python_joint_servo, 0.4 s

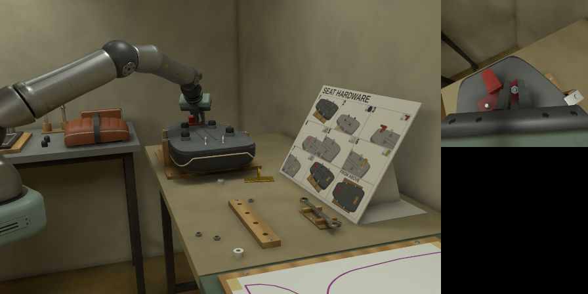R joints 12 65 39 54 -20 32 -24, 854 124 121, 55 36 -75, 55 -84 0, 12. Torso joints 509. Base. Camera -273 -1050 418, 70 67 -25, 68 -73 -4
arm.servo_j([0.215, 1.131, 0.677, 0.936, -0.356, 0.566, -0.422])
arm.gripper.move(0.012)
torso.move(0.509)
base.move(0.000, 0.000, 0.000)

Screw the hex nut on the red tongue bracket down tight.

arm.servo_j([-0.189, 0.998, 0.006, 1.029, -0.362, 0.441, 0.499])
arm.gripper.move(0.000)
